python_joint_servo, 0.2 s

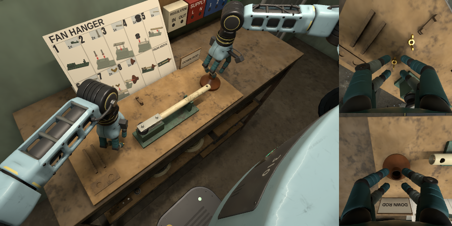R joints 75 70 -86 106 82 -82 -52, 449 -335 96, 0 -1 -100, 3 100 -1, 25, tips 19 -21 131, 19 21 131, -19 21 131, -19 -21 131. L joints 71 37 -87 101 -106 84 14, 453 120 61, 0 0 -100, 65 -76 0, 20, tips 19 18 131, 19 -18 131, -19 -18 131, -19 18 131. Torso joints 755. Base. Camera 161 178 625, 39 -38 -84, -65 -76 5
right.servo_j([1.308, 1.229, -1.496, 1.849, 1.425, -1.431, -0.913])
right.gripper.move(0.025)
right.move_thumb(0.019, -0.021, 0.131)
right.move_index(0.019, 0.021, 0.131)
right.move_middle(-0.019, 0.021, 0.131)
right.move_ring(-0.019, -0.021, 0.131)
left.servo_j([1.245, 0.654, -1.521, 1.762, -1.854, 1.472, 0.247])
left.gripper.move(0.020)
left.move_thumb(0.019, 0.018, 0.131)
left.move_index(0.019, -0.018, 0.131)
left.move_middle(-0.019, -0.018, 0.131)
left.move_ring(-0.019, 0.018, 0.131)
torso.move(0.755)
base.move(0.000, 0.000, 0.000)

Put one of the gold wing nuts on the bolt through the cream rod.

right.move_middle(-0.019, 0.021, 0.132)
left.servo_j([1.247, 0.655, -1.552, 1.797, -1.921, 1.461, 0.232])
left.move_thumb(0.019, 0.019, 0.132)
left.move_index(0.019, -0.018, 0.132)
left.move_middle(-0.019, -0.019, 0.131)
left.move_ring(-0.019, 0.018, 0.132)
